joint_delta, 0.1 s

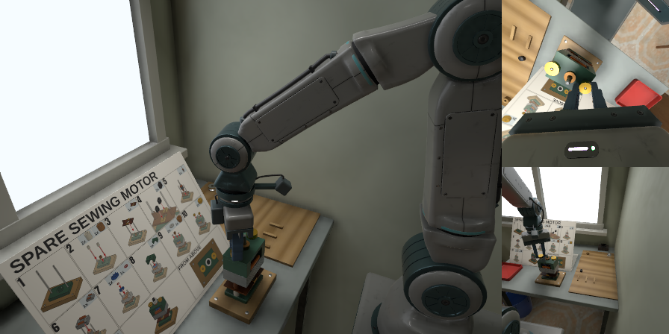R joints -7 4 3 125 0 51 154, 414 63 158, 0 0 -100, -59 81 0, 22. Torso joints 447. Base. Camera 173 511 626, 37 -79 -48, -90 -43 1

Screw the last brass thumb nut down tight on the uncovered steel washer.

R501496500501500503499478 B500500500
